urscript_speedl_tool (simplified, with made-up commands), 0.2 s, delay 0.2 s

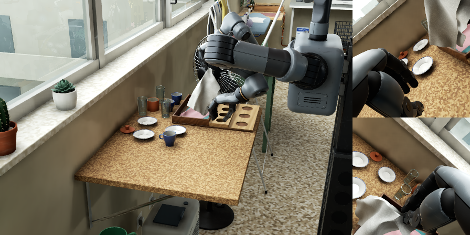R 137 522 1823, 0 100 -3, -97 1 23, 0, tips 14 38 124, 24 50 125, 6 50 126, -13 48 121. L 181 670 1603, -20 97 15, 89 24 -40, 24, tips 17 -26 123, 25 -67 124, 6 -67 124, -14 -66 121. Base. Camera 794, 0 39 92, 100 0 0

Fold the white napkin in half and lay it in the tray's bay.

right: speedl(in_tool([-0.027, -0.003, 0.058, 0.00, 0.00, 0.00]), a=5)
right: rq_move(255)
right: set_thumb([0.000, 0.000, 0.000])
right: set_index([0.000, 0.000, 0.000])
right: set_middle([0.000, 0.000, 0.000])
right: set_ring([0.000, 0.000, 0.000])
left: speedl(in_tool([0.000, 0.000, 0.000, 0.00, 0.00, 0.00]), a=5)
left: rq_move(191)
left: set_thumb([0.000, 0.000, 0.000])
left: set_index([0.000, 0.000, 0.000])
left: set_middle([0.000, 0.000, 0.000])
left: set_ring([0.000, 0.000, 0.000])
set_base([0.000, 0.000, 0.00])
